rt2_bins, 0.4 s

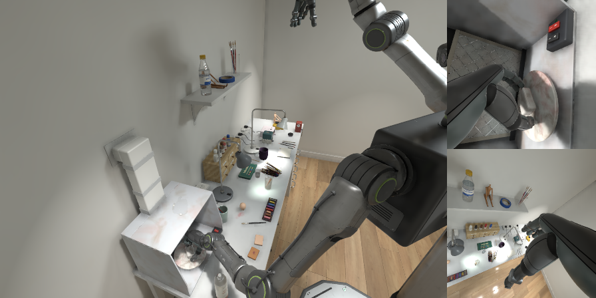R 682 23 1018, 0 0 -100, 100 0 0, 114, tips 18 -13 147, 25 124 148, 5 125 149, -15 125 145, -33 123 122. L 489 721 51, 7 54 -84, -100 0 -9, 77, tips 18 -8 148, 28 -103 149, 8 -103 149, -11 -48 78, -25 -46 71. Camera -192 737 1053, 80 -28 -53, -36 -93 -6

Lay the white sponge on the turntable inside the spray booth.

0 128 128 128 128 128 128 0 128 128 128 128 128 128 128 128 128 128 128 128 128 128 128 115 115 153 128 128 128 83 128 128 128 128 128 128 128 128 128 128 128 128 128 128 128
